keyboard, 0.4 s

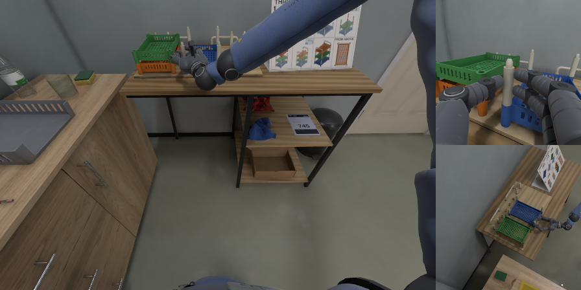R -144 274 804, -40 0 92, 92 0 40, 13, tips 0 -18 176, 15 17 178, -15 17 178. Base. Camera 380, 0 72 69, 100 0 0

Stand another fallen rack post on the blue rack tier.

> z13 thumb 0 -7 0 index 0 9 0 middle 0 10 0
